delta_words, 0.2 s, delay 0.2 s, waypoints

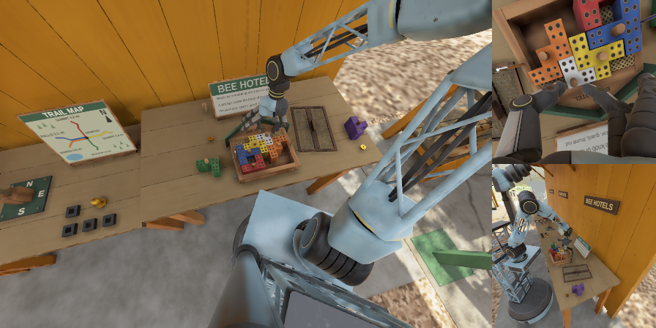R 103 628 466, -5 99 -13, -99 -4 11, 29, tips 0 -27 175, 30 115 165, 0 25 178, -30 118 163. Base. Camera 759, 0 91 41, 100 0 0

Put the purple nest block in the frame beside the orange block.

R right 15 up 10 away 2 tipright 1 open 1t500499501i500508493m500500500r500508494 B500500500
